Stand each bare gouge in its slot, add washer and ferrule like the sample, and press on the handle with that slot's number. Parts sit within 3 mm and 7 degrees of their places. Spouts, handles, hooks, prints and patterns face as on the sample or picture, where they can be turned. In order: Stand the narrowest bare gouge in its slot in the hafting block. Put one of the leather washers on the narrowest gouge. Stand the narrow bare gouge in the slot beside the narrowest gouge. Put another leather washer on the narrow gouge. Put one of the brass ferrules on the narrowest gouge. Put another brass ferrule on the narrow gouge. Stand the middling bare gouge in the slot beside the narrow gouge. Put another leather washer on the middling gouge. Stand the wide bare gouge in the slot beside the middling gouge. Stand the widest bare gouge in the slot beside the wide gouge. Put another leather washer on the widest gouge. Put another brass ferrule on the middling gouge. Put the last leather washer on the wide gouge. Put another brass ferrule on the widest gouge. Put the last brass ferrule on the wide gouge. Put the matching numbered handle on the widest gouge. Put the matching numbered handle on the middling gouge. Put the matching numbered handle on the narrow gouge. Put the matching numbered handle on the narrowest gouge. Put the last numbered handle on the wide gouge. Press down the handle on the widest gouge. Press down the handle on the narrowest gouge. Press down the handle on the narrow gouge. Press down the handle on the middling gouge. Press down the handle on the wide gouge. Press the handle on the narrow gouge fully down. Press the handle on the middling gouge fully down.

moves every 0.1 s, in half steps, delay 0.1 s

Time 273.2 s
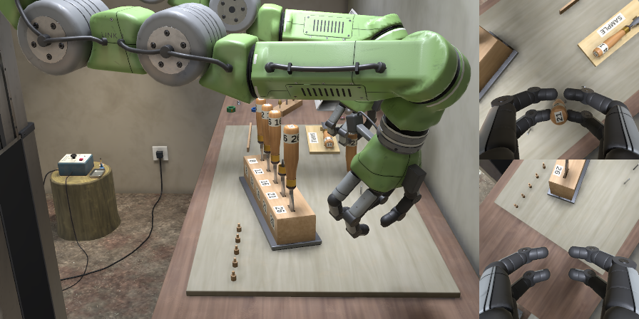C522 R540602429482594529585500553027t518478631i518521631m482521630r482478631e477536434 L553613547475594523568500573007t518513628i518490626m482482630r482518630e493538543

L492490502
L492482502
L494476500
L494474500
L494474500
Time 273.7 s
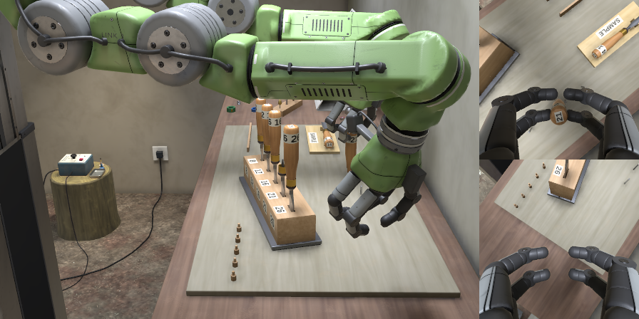C522 R540602429482594529585500553027t518478631i518521631m482521630r482478631e477536434 L553610547475594523568500573007t518513628i518490626m482482630r482518630e492539543

L494480502
L496486502
hold
hold
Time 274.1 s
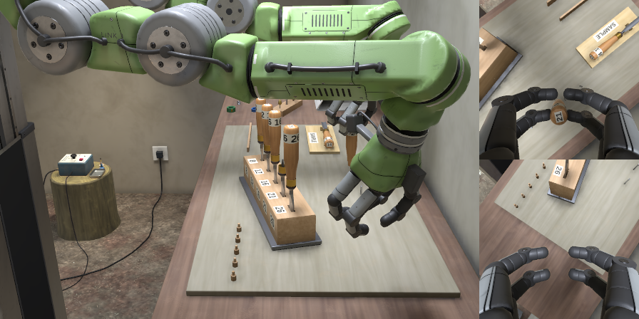C522 R540602429482594529585500553027t518478631i518521631m482521630r482478631e477536434 L553607547475594523568500573007t518513628i518490626m482482630r482518630e491539543

hold
hold
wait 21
L488490495500492498500
L481482485500482494500
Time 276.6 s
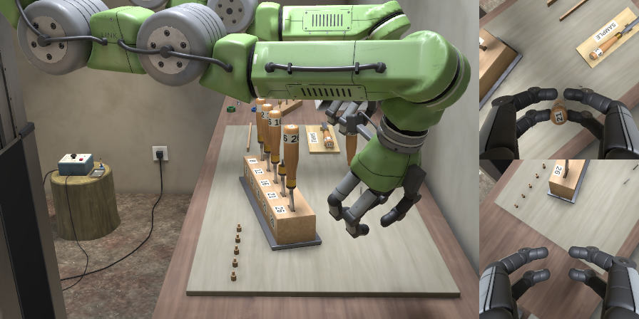C522 R540602429482594529585500553027t518478631i518521631m482521630r482478631e477536434 L552607546475594523567500574007t518513628i518490626m482482630r482518630e491539543

L470472474499466488500
L464464464499448484500
L462462460497432482500
L464462462495426484500
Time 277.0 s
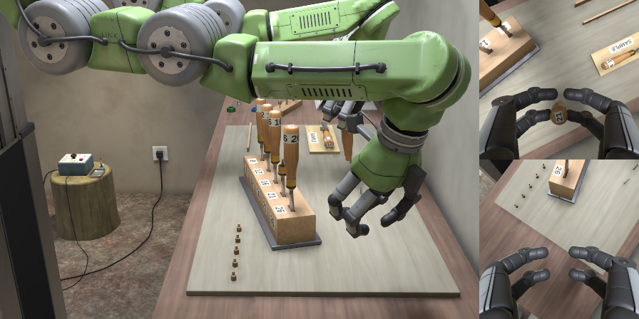C522 R540602429482594529585500553027t518478631i518521631m482521630r482478631e477536434 L547600539479597514538495592007t518513628i518490626m482482630r482518630e483547542

L464466464495422486500
L468466466493420488500
L468468468494420492500
L470468470492420494500
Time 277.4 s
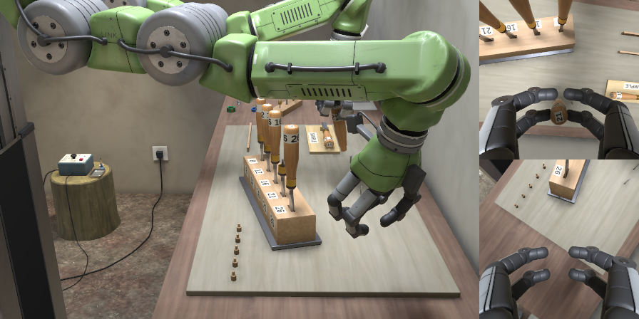C522 R540602429482594529585500553027t518478631i518521631m482521630r482478631e477536434 L540594531485599500483497599007t518513628i518490626m482482630r482518630e475549544

L470470470490420497500
L470470470488420501500
L468470470488420503500
L468468470488422505500
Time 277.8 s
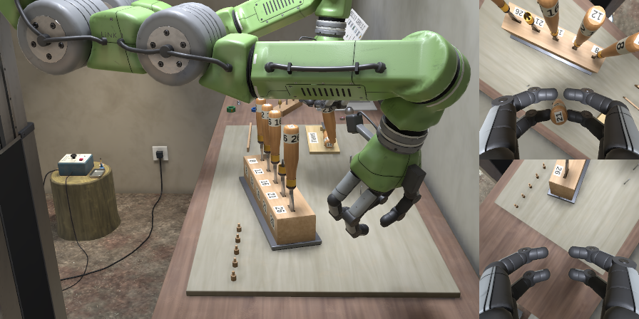C522 R540602429482594529585500553027t518478631i518521631m482521630r482478631e477536434 L535588524490598485432504573007t518513628i518490626m482482630r482518630e468549545

L468468466486422507500
L466466464485424511500
L464464462485430513500
L466462460485436513500
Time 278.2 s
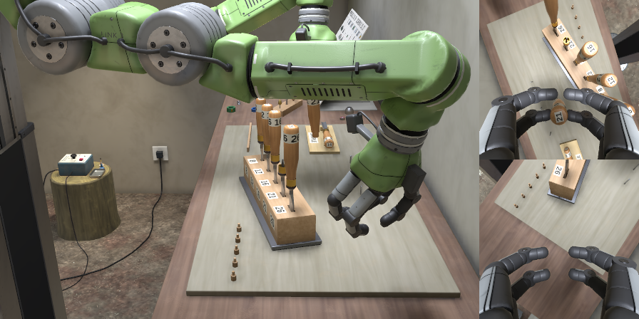C522 R540602429482594529585500553027t518478631i518521631m482521630r482478631e477536434 L528581516496596472404504528007t518513628i518490626m482482630r482518630e460551546

L472470468488454509500
L479480477492472506500
L487490489496488504500
hold
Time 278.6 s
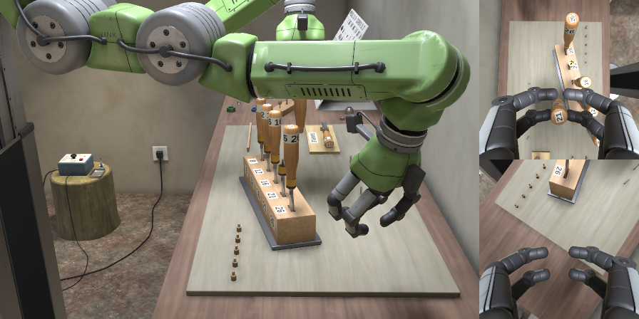C522 R540602429482594529585500553027t518478631i518521631m482521630r482478631e477536434 L524576511499594466400500505007t518513628i518490626m482482630r482518630e457552545

hold
L498498504500500500500
hold
L496498502
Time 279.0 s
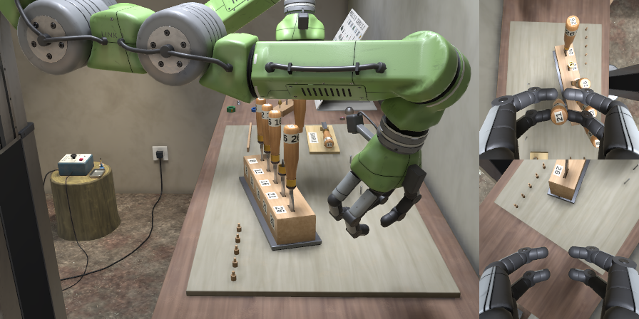C522 R540602429482594529585500553027t518478631i518521631m482521630r482478631e477536434 L524576511498594466400500504007t518513628i518490626m482482630r482518630e457551545

hold
hold
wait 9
L493500488
Re504500500 L486500475e495496490
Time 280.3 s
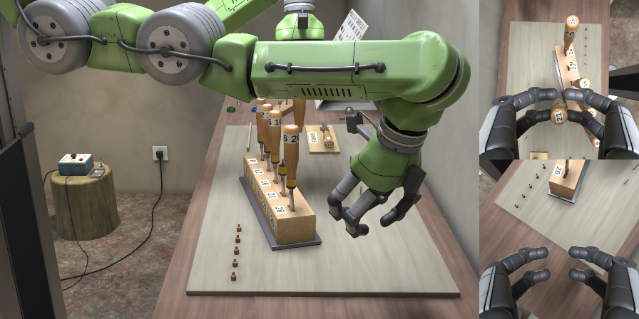C522 R540602429482594529585500553027t518478631i518521631m482521630r482478631e477536434 L524576510498594466400500504007t518513628i518490626m482482630r482518630e457552545

L479498453e491496484
L472498436e491502479
L468500426500498500500e492510472
L468502426e490510473
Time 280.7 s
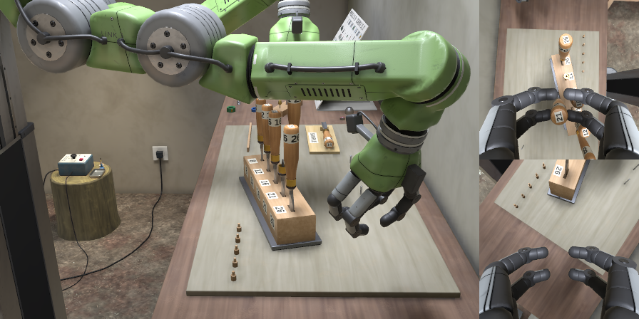C522 R540602429482594529585500553027t518478631i518521631m482521630r482478631e477537434 L519576498498594466400500504007t518513628i518490626m482482630r482518630e454552541

L470504432
L475504441
L484508465
L491512486
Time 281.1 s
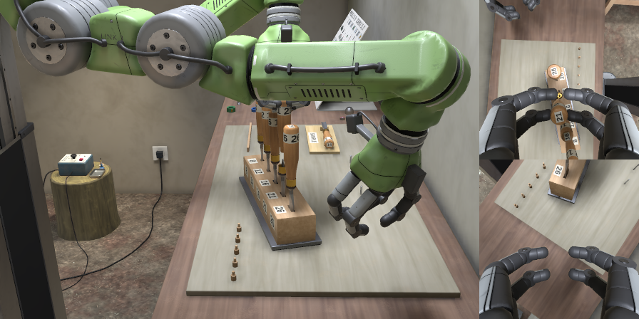C522 R540602429482594529585500553027t518478631i518521631m482521630r482478631e477537434 L514578485498594466400500504007t518513628i518490626m482482630r482518630e453554536

L496514500
L496514502
L498512504
L498512502
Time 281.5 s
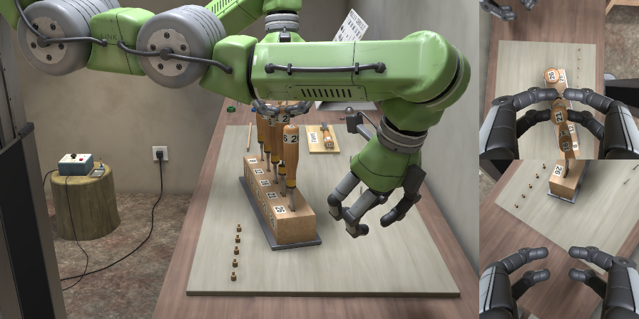C522 R540602429482594529585500553027t518478631i518521631m482521630r482478631e477537434 L514581485498594466400500504007t518513628i518490626m482482630r482518630e452556536

hold
hold
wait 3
L498500504
hold
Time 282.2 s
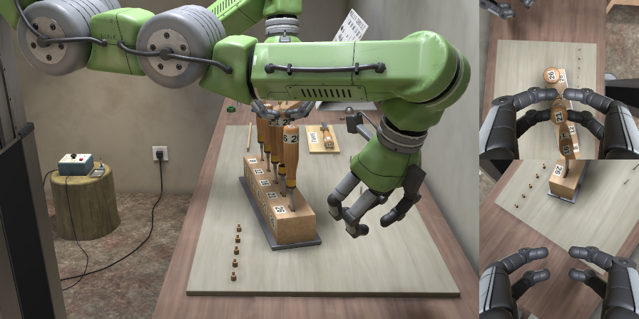C522 R540602429482594529585500553027t518478631i518521631m482521630r482478631e477537434 L514582485498594466400500504007t518513628i518490626m482482630r482518630e452557536

hold
hold
L498498502
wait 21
L498506502
L498512502
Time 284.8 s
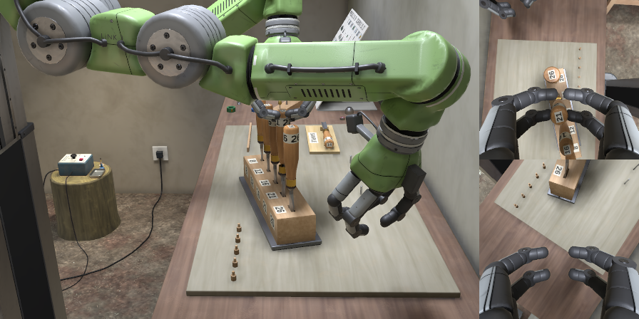C522 R540602429482594529585500553027t518478631i518521631m482521630r482478631e477537434 L514582485498594466400500504007t518513628i518490626m482482630r482518630e452557536

L498516502
L496514502
L496510502
hold
